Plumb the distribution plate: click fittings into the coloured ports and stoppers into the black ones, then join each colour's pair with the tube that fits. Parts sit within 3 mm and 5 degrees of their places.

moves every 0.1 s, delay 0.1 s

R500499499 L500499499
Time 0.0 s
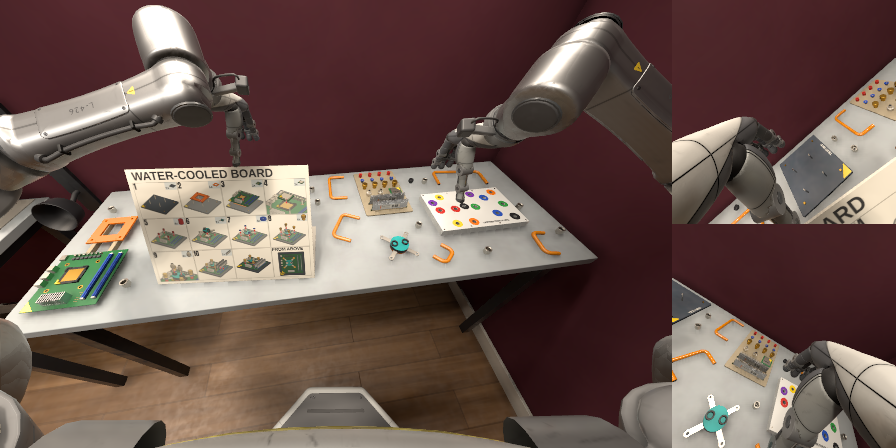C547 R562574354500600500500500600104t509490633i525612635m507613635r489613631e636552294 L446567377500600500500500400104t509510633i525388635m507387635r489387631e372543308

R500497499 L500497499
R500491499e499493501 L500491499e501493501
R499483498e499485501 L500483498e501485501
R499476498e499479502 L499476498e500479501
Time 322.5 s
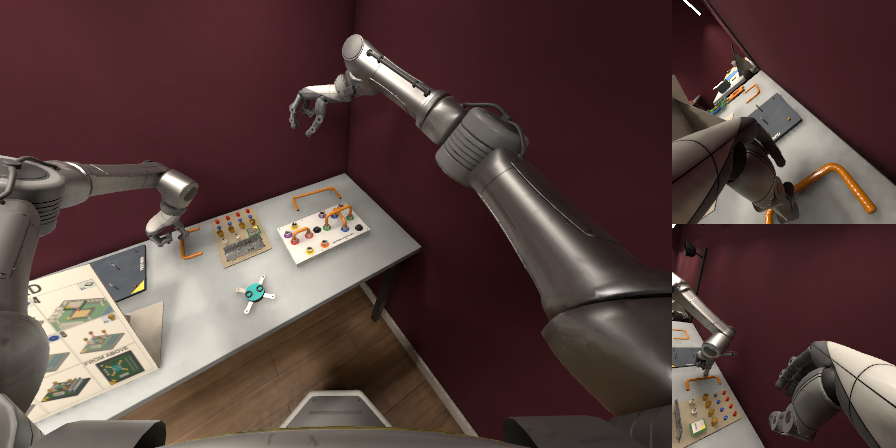C547 R476573417456590491417464543029t515528635i525573636m507573635r489544571e560546335 L361652374500600500590500544012t516469622i518429624m506453580r489456572e379552313

L506516499
L503514499
L501511498
L501509498
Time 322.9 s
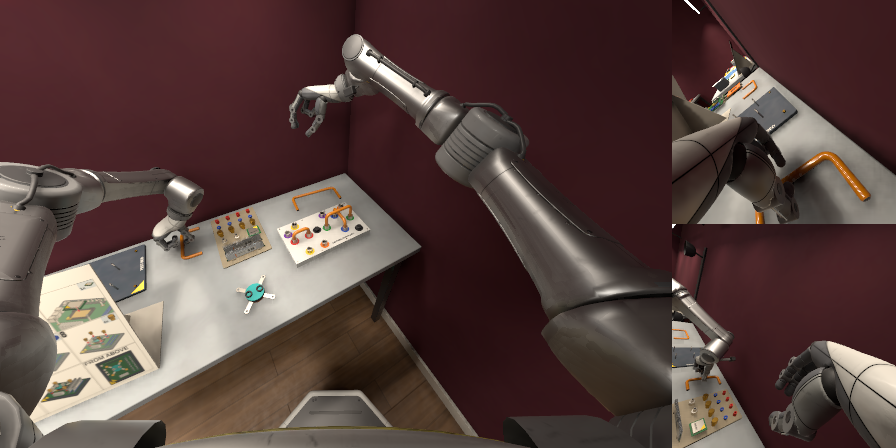C547 R476573417456590491417464543029t515528635i525573636m507573635r489544571e560546335 L362659374500600500590500544012t516469622i518429624m506453580r489456572e382558315

L501506498
L501503499
L501501499
hold
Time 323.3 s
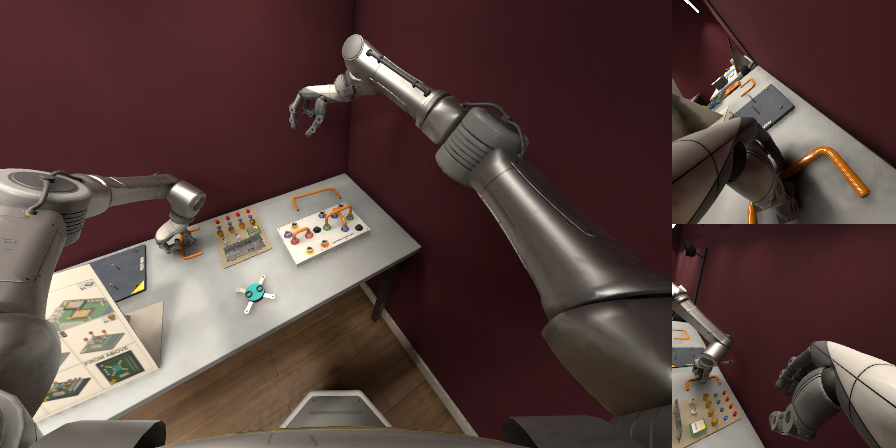C547 R476573417456590491417464543029t515528635i525573636m507573635r489544571e560546335 L362662374500600500590500544012t516469622i518430623m506453580r489456572e383559315

hold
Lt500498500i500501501
Lt501495500i501504501
Lt501495500
Lt501495500i500505500
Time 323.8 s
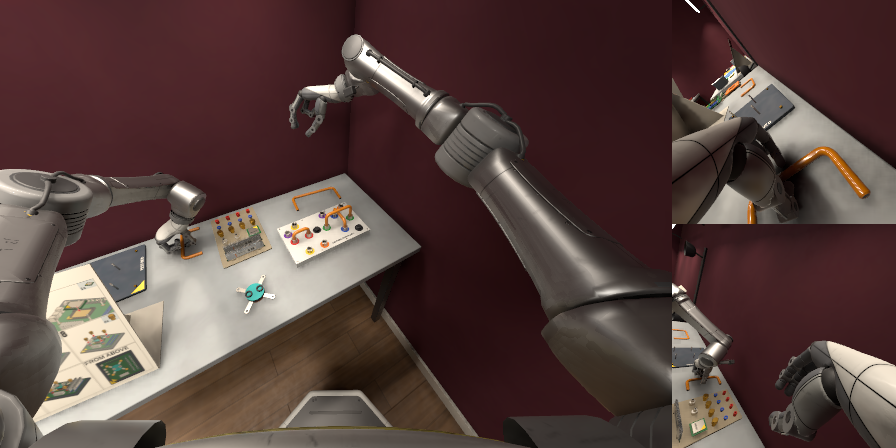C547 R476573417456590491417464543029t515528635i525573636m507573635r489544571e559546336 L362662374500600500590500544008t517466622i519432624m506453580r489456572e383560315

Lt501495500i500505500
Lt501495500
Lt501495500i500504501
Lt500498499i500502499r500500499
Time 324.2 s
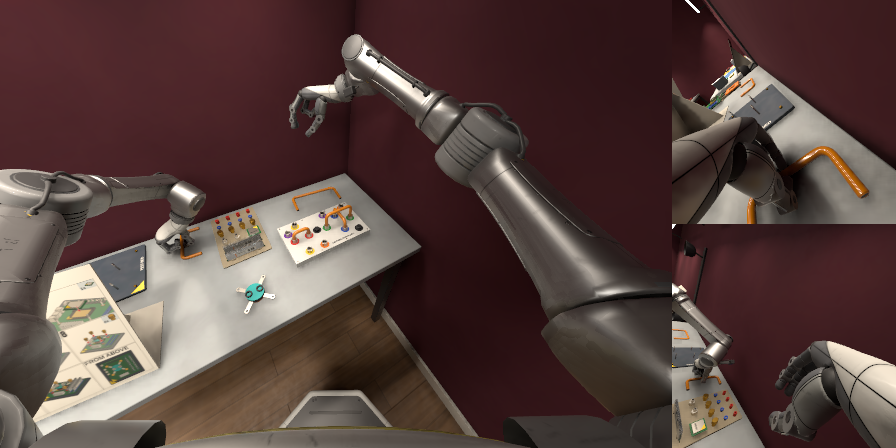C547 R475573417456590491417464543029t515528635i525573636m507573635r489544571e560546335 L362662374500600500590500544001t518461623i519436623m507453580r489456572e383560315

Lt500494497i501506497m500500498r500500497
Lt501489495i502511494m500500496r500500497
Lt501488495i502511495r500500497
Lt501488496m500500497r500500497
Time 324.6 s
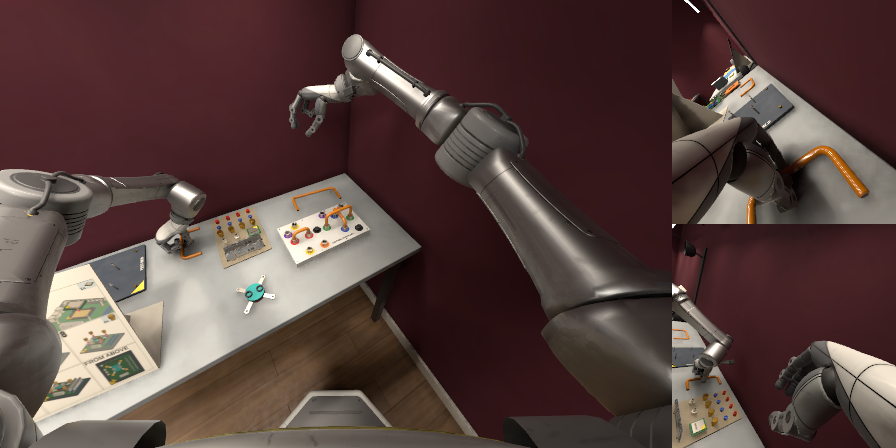C547 R476573417456590491417464543029t515528635i525573636m507573635r489544571e560546335 L362662374500600500590500544000t518460622i519437622m507453577r489456569e383560315

Lt501489496m500500497r500500497
Lt501489496m500500497r500500497
Lt501489496m500500497r500499497
L501498499t501489496m500500497r500499497
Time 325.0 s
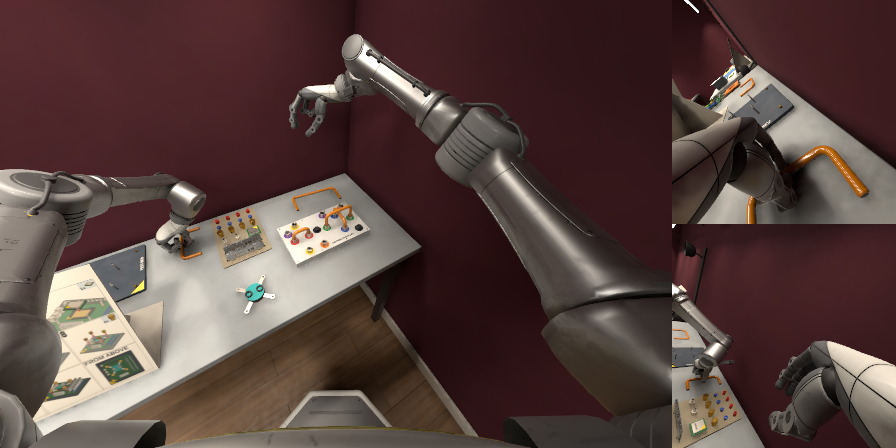C547 R476573417456590491417464543029t515528635i525573636m507573635r489544571e560546335 L362662374500600500590500544000t518459622i519437622m507453573r489456565e383560315

L502492499t501489496m500500497r500499497
L502484499500501500500t501489496m500500497r500499497
L503476499500502501500t501489496m500499497
L504471499500504502500t501489496r500499499
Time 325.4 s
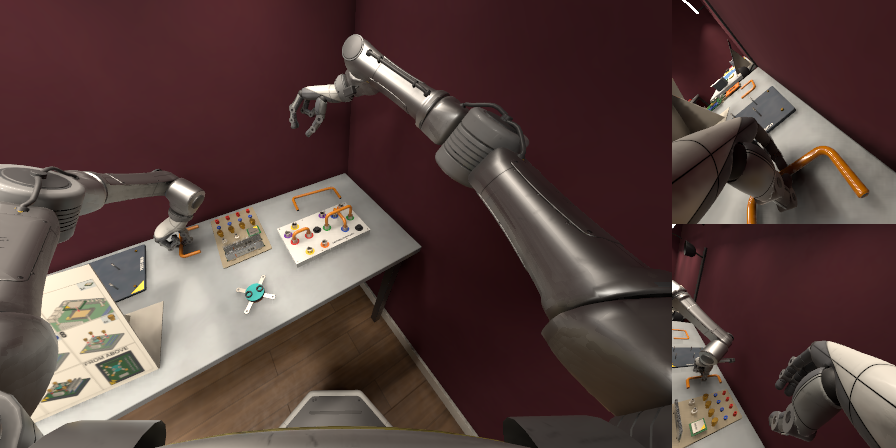C547 R476573417456590491417464543029t515528634i525573636m507573635r489544571e560546335 L363658374500600500590500543000t518459622i519437623m507453569r489455561e382557314

L507468500501506503500t501489496r500499499
L510466501501508504500t501489495
L523468505500511505500t501489495
L538473509500513507500t500489496
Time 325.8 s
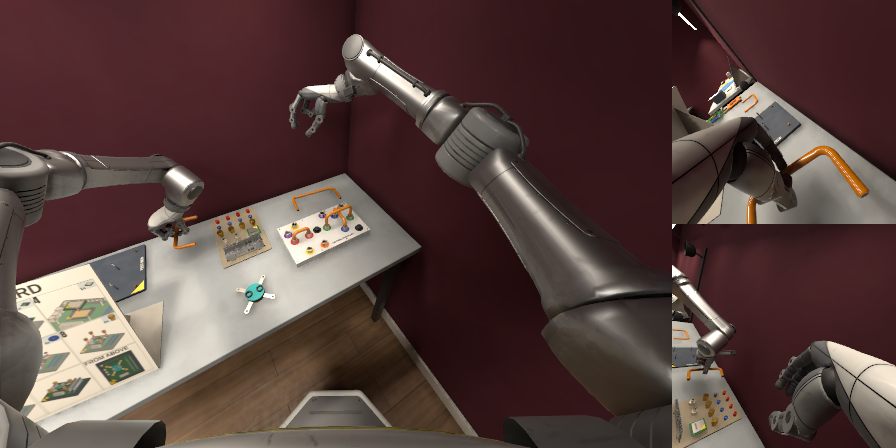C547 R476573417456590491417464543029t515528635i525573636m507573635r489544571e560546335 L366645374495600501594504534000t518459622i519437623m507452568r489454560e379546313

L549482512501514508500t500489496
R502500497500500500500 L554491513501515507500t500489496
R504504494498501497500 L554495513501515507500t500489496
R506508491496502494500 L554495513501515507500t500489496
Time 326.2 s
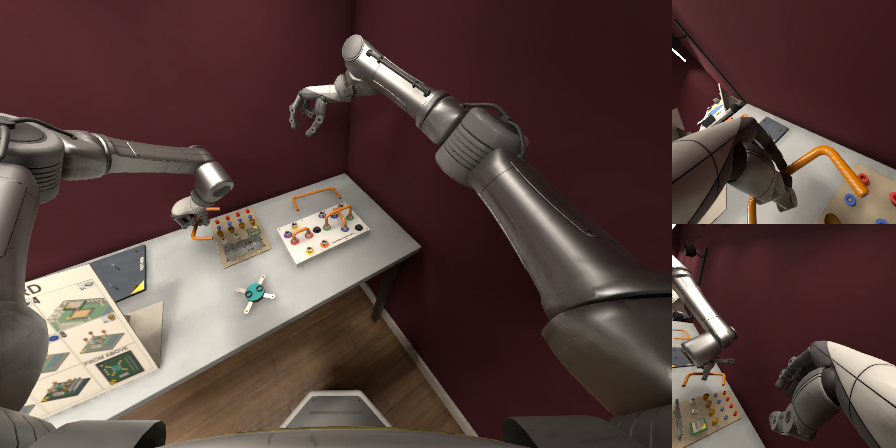C547 R476573417457590491417465543029t515528635i525573636m507573635r489544571e560546335 L386638380485599505598514512000t518459622i519437623m507452568r489454560e386539318

R510513487493503490500 L555495511501515507500t500489496
R513517484491504487500 L556495508501515507500t500489495e541499521
R514519483491505485500 L556495505501514507500t500489495
R514520483490505485500 L556495503501515507500t500489496
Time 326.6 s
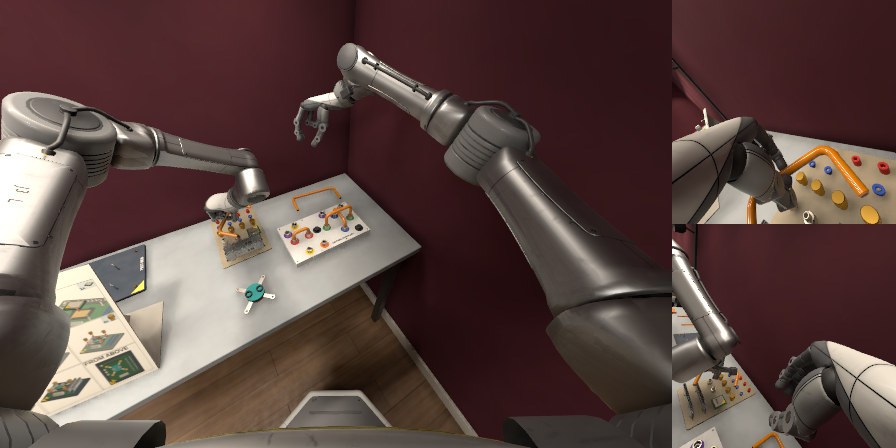C547 R480580411471594482415484550029t515528635i525573636m507573635r489544571e563545335 L409637385477597511596524490000t518459622i519437623m507452568r489454560e401538327

R513521483490505485500 L556495501501515507500t500489496
R513521483490504485500 L555495499501515507500t500489496
R513521483490504485500e489496500 L556495496501515507500t500489496
R513521483490505485500e488497500 L555495495501515507500t500489496
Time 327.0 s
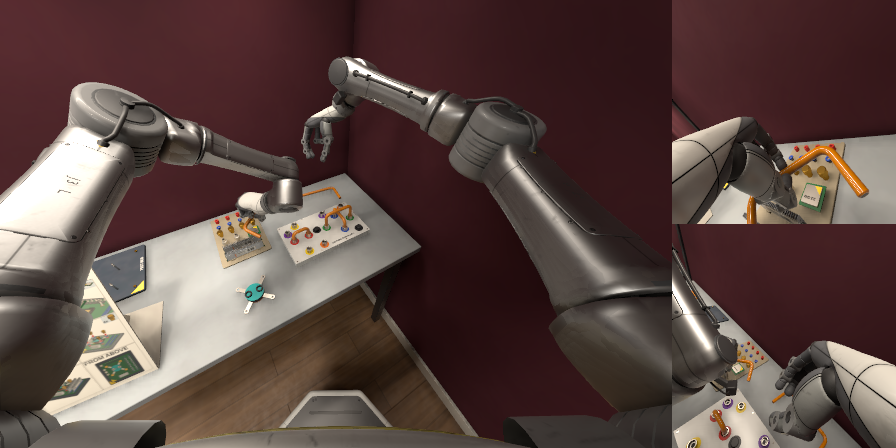C547 R486590404490594469418510557029t515528635i525573636m507573635r489544571e564543335 L433635386470594518589535470000t518459622i519437623m507452568r489454560e418537332

R513521483491505485500e487499501 L555495493501515507500t500489495
R513522483491504485500e484502501 L555496491501515507500t500489495
R513522484490504485500e480504500 L555495490502515507500t500489496
R513523484490505485500e479505500 L554496487501515507500t500489496i502511495
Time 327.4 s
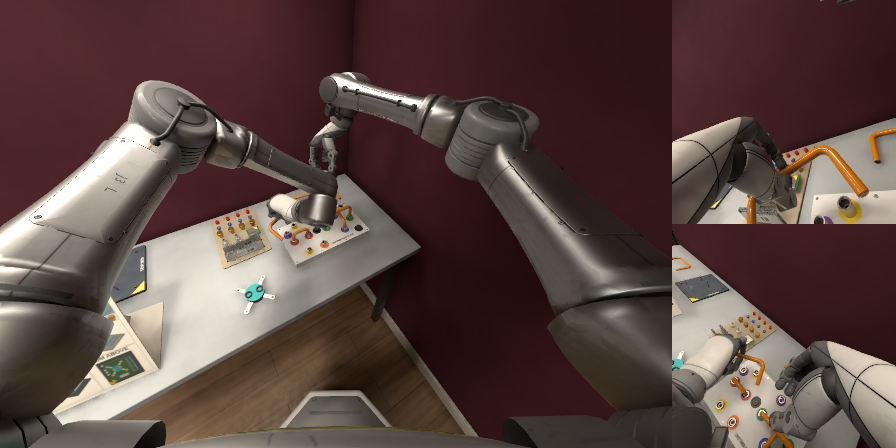C547 R493600397508589455428536559029t515528635i525573636m507573635r489544571e561542335 L456633383465590527575544452000t518459622i519437623m507452568r489454560e436537335

R513522483490505485500e479507500 L552495484501515507500t500489496
R513522483490504485500 L551496481501515507500t500489496
R513522483490504485500 L552495480501515507500t500489496
R513523483491504485500 L551496480501515507500t500489495
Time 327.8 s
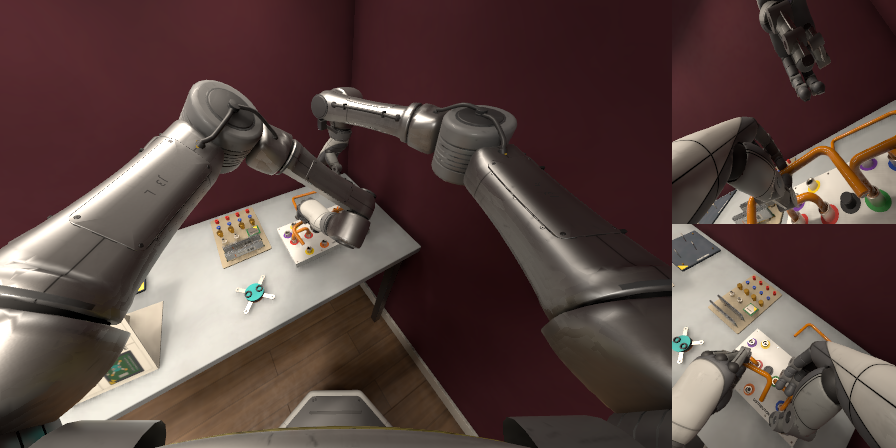C547 R499610390522577441443560556029t515528635i525573636m507573635r489544571e555544335 L479631376463585537557553437000t518459622i519437623m507452568r489454560e455537334

R513522484491504486500 L548496481501514506500t500489495
R511520486492504487500 L543496483501513505500t500489495
R508515488494503490500 L534497486501510504500t500489496
R505510491496502493500 L523498490501507503500t500489496
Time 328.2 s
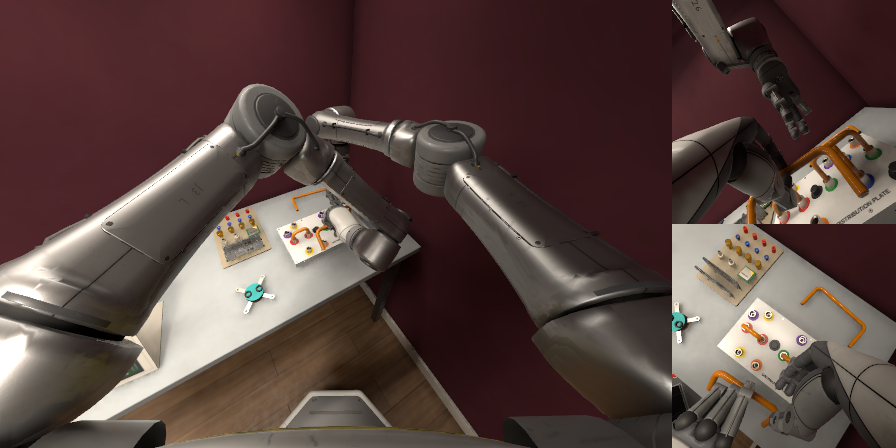C547 R505619384532562429461577550029t515528635i525573636m507573635r489544571e545551335 L500629369463581546537558428000t518459622i519437623m507452568r489454560e475537329

R503505494498501496500 L511499495t500489496
L503499498t500489496
Lt500489496
R500499497500499500500 Lt500489495
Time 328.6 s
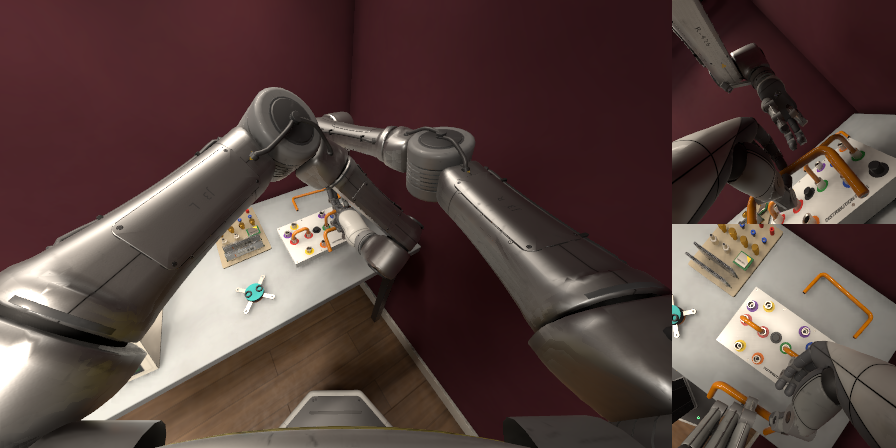C547 R505621383534559427464580548029t515528635i525573636m507573635r489544571e544552334 L503629368464580548535559427000t518459622i519437623m507452568r489454560e478537328

Lt500489495
Lt500489495
Lt500489496
Lt500489496
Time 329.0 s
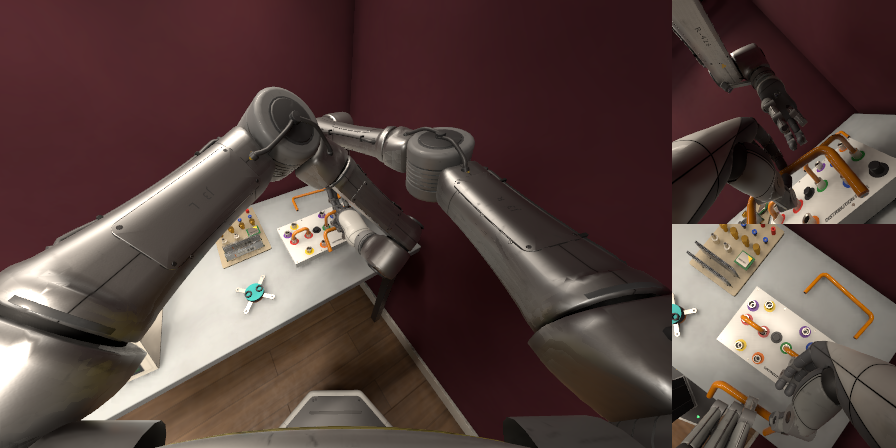C547 R506621383534559427464580548029t515528635i525573636m507573635r489544571e544552334 L503629368464580548535559427000t518459622i519437623m507452568r489454560e478537328

R499498498 L498499499t500489496
Lt500489496
Lt500489496
R500499497 Lt500489495
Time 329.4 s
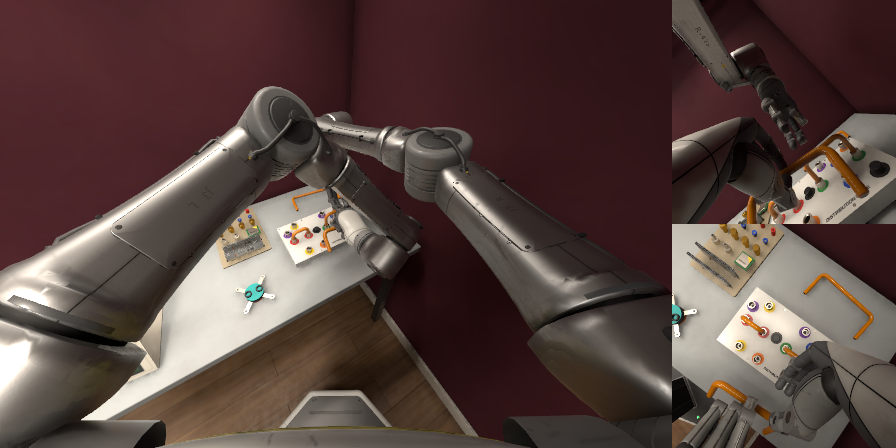C547 R505620383534559427464580548029t515528635i525573636m507573635r489544571e543552334 L503629368464580548535559427000t518459622i519437623m507452568r489454560e477537328

Lt500489495
Lt500489496
R501500495 Lt500489496
R502503492 Lt500489496
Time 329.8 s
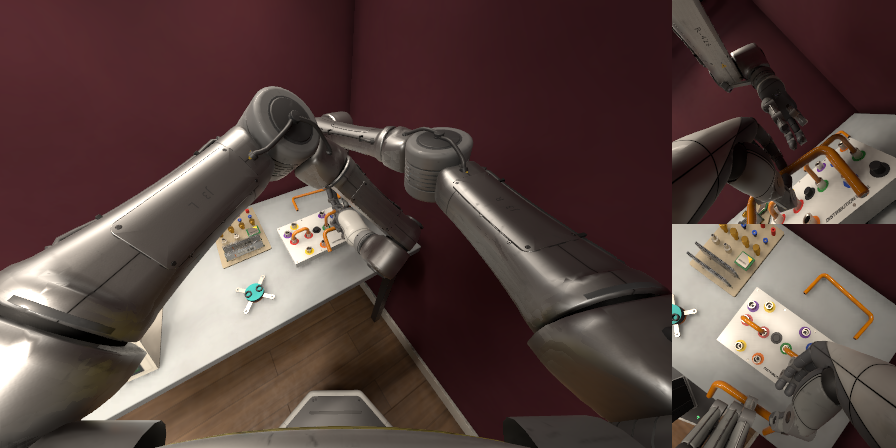C547 R505620383534559427464580548029t515528635i525573636m507573635r489544571e543553334 L503629368464580548535559427000t518459622i519437623m507452568r489454560e477537328

R505506488 Lt500489496
R506508485 Lt500489496
R507509484e520500501 Lt500489495
R507510484 Lt500489495
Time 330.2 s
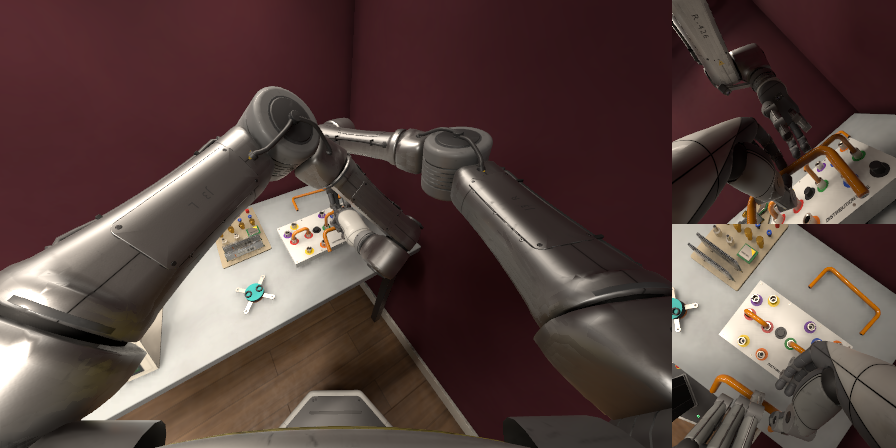C547 R507624378535559427464580548029t515528635i525573636m507573635r489544571e551553335 L503629368464580548535559427000t518459622i519437623m507452568r489454560e477537328

R505508486500500501500 Lt500489495
R504506489 L499499499t500489496
R503504492 Lt500489496
R502502495 Lt500489496
